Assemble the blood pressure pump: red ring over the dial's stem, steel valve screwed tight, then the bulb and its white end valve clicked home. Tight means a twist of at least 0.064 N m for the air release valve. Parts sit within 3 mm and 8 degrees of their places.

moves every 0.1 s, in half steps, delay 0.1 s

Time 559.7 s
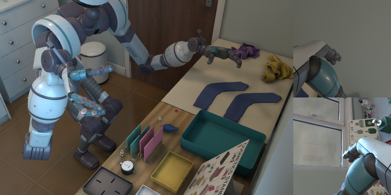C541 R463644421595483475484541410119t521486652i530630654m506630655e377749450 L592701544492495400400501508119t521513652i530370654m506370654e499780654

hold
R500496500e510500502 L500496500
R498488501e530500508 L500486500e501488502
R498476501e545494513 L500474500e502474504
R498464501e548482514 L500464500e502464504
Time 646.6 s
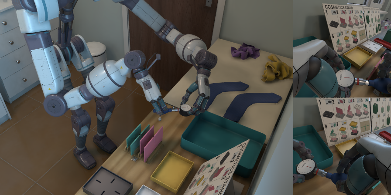C541 R516728491540591509514504401005t522547650i532570652m509576652e390736508 L544732495441576471458503591047t520476653i529407655m506411654e528711641

R503502501t500501500i500499500m500498500
R494500501t498482506i502509503m500509505e494496487
R485500500503500501500m501511506e487492477
R484500498t498484504m500507503e487494482
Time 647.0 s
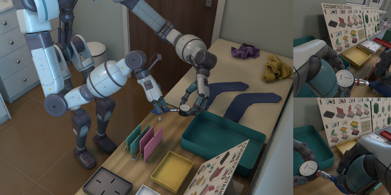C541 R516728491540591510514504401008t523547651i533574653m509576653e390736507 L544732495441576471459503591047t520477653i529407655m506411654e527711641

Rt498492502
Rm500499499 Lt506462489i500527493
hold
Rt500501500m500498499 L500500500500500500500
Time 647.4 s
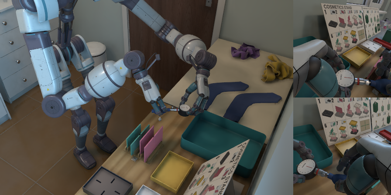C541 R515728491540591510514505401024t521534654i534578654m509580655e389735505 L544732495441575471458503591047t521477653i530407655m506411654e527711641

hold
Rt500498499i500504500m500503499
Rt501494499i500507500m500507500
Rt501490499i500510500m500512500
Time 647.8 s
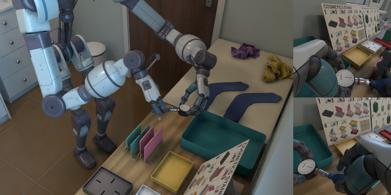C541 R515728491540591510514505401027t521534653i534581654m509581654e389735505 L544732495442576471458503591047t521477653i530407655m506411654e527711641

Rt500490500i500511500m500511500
Rt500491500i500510500m500509500
Rt500495500
hold
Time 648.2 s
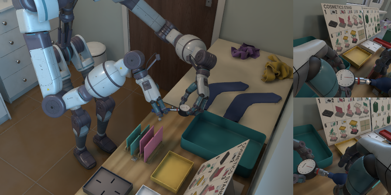C541 R515728491540591510514505401051t521522653i534594654m509594654e389735505 L544732495441576471458503591047t522477653i530407655m506411654e527711641

hold
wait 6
R495504502499504492500
R488512503498508481500
R480518505498510472500
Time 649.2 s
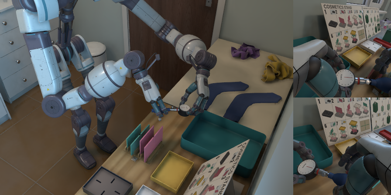C541 R515728491541590510514505401054t521521653i534595654m509595654e388735506 L544732495441576471458503591047t522477653i530407655m506411654e527711641

R478516505497510469500
R480518505497512469500
R483518506497512469500
R486514504498508477500e444510527
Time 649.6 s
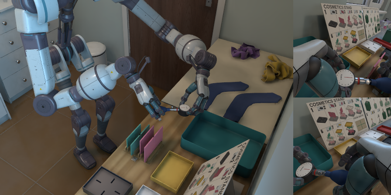C541 R511731492559580505507501400054t521521653i534595654m509595654e373740513 L544732495441576471458503591047t522477653i530407655m506411654e527711641

R493508503499504487500e472504511
Lt506462489m500510498
hold
hold
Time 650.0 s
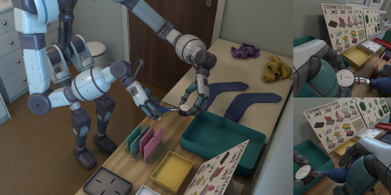C541 R510733492568573502503500400054t521521653i534595654m509595654e366741517 L544732495441576471458503591047t522477653i530407655m506411654e527711641

hold
Rt500502500
R499496494500494504500t500505500i500497500m500497500
R499492492501488506500t500508500i500493500m500493500
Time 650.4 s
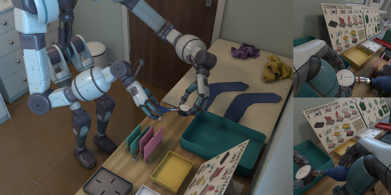C541 R510733492568573502503500400054t521521653i534595654m509595654e366741517 L544732495441576471458503591047t524477653i530407655m506411654e527711641

R499492492500490504500t500510500i500490500m500490500
Rt500510500i500489500m500489500
R500500500t500509500i500489500m500490500
Rt501506498i499497499m500499499 Lt503461489
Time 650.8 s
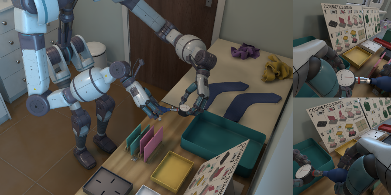C541 R510732491565575506509500400034t521531653i534586655m509585654e366740513 L544732495441576471458503591047t524477653i530407655m506411654e527711641

Rt502521494i498492497m499495497
Rt504534488i497486495m499488494
Rt504533488i498483495m499486494
Rt504535487i498479494m500483493
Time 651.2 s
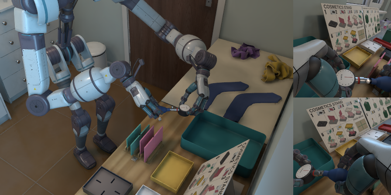C541 R510732491566575506509500400031t521534652i534586654m508584654e366740513 L544732495441576471458503591047t523477653i530407655m506411654e527711641

Rt504534488m500483494
R500500500501500502500t504532489i497480494m499484494
R502496499499498507500t503526492i497484496m499488496
R504492498499496513500t503524493i498486497
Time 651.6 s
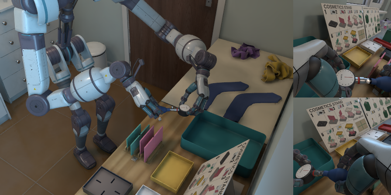C541 R510732491565576506509500400030t521534653i534585654m509583654e366740513 L544732495442576471458503591047t523477653i530407655m506411654e527711641

R504490498499494518500
R504490498499494518500t503526492i498484496
R502494499499496512500t503527492
hold
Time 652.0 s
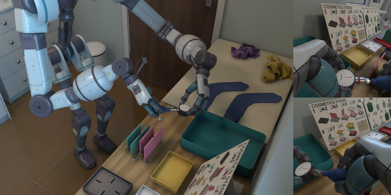C541 R510731491557582507512500401030t521533653i534585655m509583654e372739509 L544732495442576471458503591047t523477653i530407655m506411654e527711641

Lt503462489
hold
hold
R507500501
